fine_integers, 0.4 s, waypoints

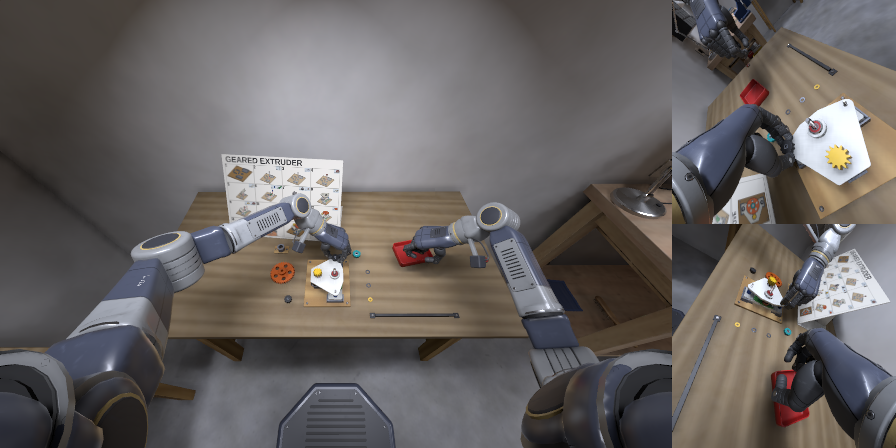R 481 -251 127, 0 1 -100, 33 94 1, 11, tips 17 28 106, 17 66 108, 7 44 74, -10 40 66, -22 39 60. L 526 1 68, 0 1 -100, 11 99 1, 16, tips 14 -30 124, 24 -61 126, 6 -61 125, -10 -40 64, -21 -39 57. Base. Head 0 50. Camera 112 -2 734, 64 0 -77, 0 -100 0
48124,-25077,12701,-5286,-30951,-108,1146,1726,2808,10637,1741,6551,10773,657,4356,7400,-1016,4024,6602,-2173,3908,5964,52585,74,6832,1729,31345,175,1621,1359,-2972,12393,2386,-6077,12557,627,-6109,12495,-960,-3979,6376,-2076,-3878,5702,0,0,0,-3,8727

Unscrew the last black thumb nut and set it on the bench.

48080,-25013,12722,-5287,-30955,-102,1123,1712,2833,10664,1745,6579,10749,656,4362,7416,-1021,4034,6598,-2149,3911,5970,52641,6,7017,-7428,30521,1,107,1850,-4976,11794,2202,-5073,12157,527,-5109,12095,-952,-3979,5882,-2054,-3948,5316,-8,-15,-2,1,8726
